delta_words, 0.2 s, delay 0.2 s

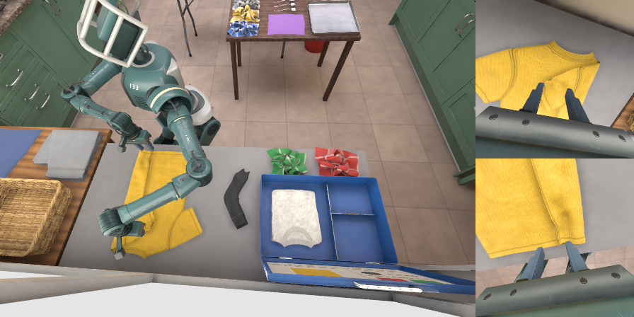R -482 868 516, 5 100 -1, -100 5 7, 43. L -432 836 125, -13 99 1, -99 -13 6, 43. Base. Camera 1725, -4 89 46, 100 5 0

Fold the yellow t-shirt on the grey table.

R left 31 up 8 away 2 tipleft 1 open 5 L left 68 up 7 near 15 tipright 3 open 5 B500500500
